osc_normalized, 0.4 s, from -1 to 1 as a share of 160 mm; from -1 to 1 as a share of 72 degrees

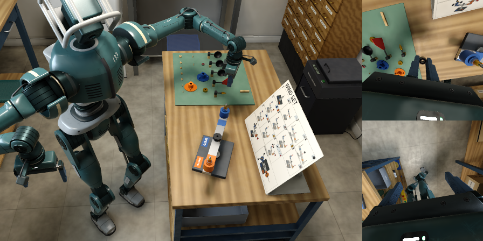R 257 -386 265, 0 -1 -100, -62 -78 1, 110. L 386 497 200, 1 1 -100, 35 -94 0, 18. Base. Camera 931 -548 1182, -42 53 -74, 76 65 4

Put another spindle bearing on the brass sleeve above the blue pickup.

[0.000, 0.000, 0.000, 0.000, 0.000, 0.000, -1.00, 0.283, -0.479, 0.188, -0.008, 0.000, 0.008, 1.00, 0.000, 0.000, 0.000]
